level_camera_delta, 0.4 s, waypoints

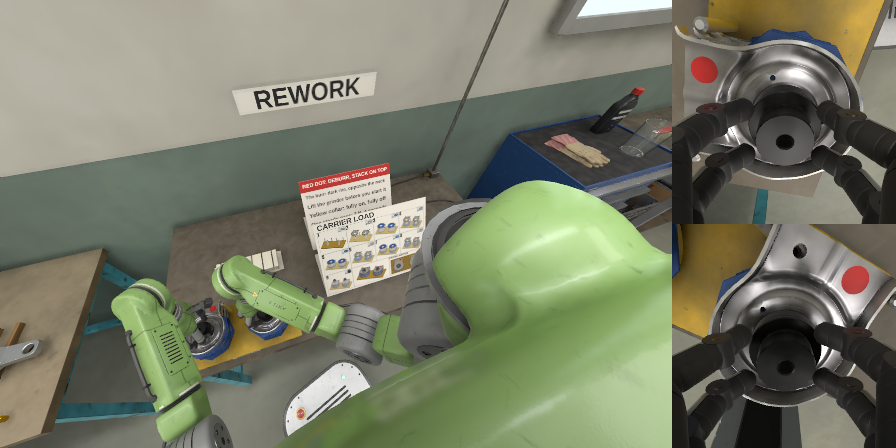R -224 737 220, 0 100 0, 68 -1 74, 42, tips 18 -29 147, 18 29 147, -18 29 147, -18 -29 146. L -405 736 163, 0 100 0, 49 0 -87, 42, tips 18 29 147, 18 -28 147, -18 -29 147, -18 29 146. Base. Camera 866, 0 80 60, 100 0 0

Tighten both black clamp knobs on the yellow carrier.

R500500500500427500501t500501500i500501500m500500500r500500500 L500500500500425500501t500500500i500500500m500500500r500501500 B500500500
